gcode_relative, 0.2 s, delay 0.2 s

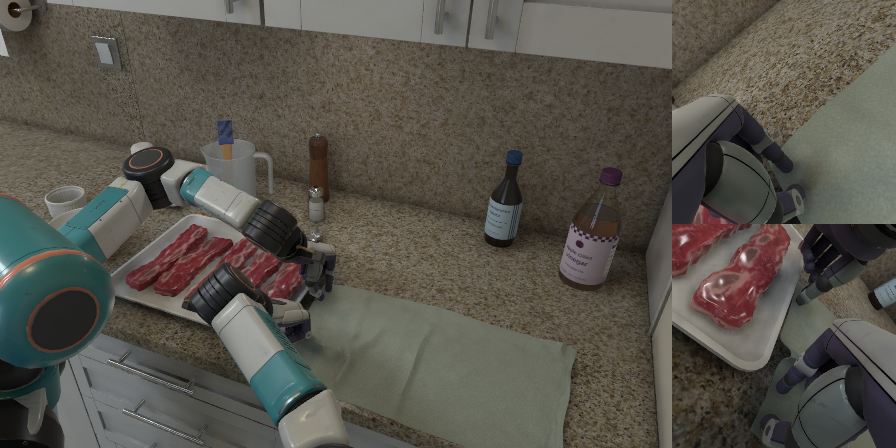R 450 68 15, 10 -10 -99, 78 62 1, 7, tips 14 30 122, 15 67 123, 6 36 87, -8 31 78, -18 32 70. L 571 196 14, 7 -10 -99, -79 -61 1, 0, tips 15 -34 121, 16 -63 122, 7 -36 87, -9 -31 78, -18 -32 70. Camera 282 -596 698, 31 79 -53, 93 -37 0

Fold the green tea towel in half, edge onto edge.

T1 G91 G1 X1.4 Y0.9 Z0.4 A0.0 B0.0 C0.0 S0.0
T1 M100 (thumb) -0.2 1.6 0.2
T1 M100 (index) -1.0 1.7 0.5
T2 G91 G1 X-2.3 Y-2.5 Z0.3 A0.0 B0.0 C0.0 S0.3
T2 M100 (thumb) -0.5 -2.0 0.0
T2 M100 (index) 0.0 -1.4 -0.1
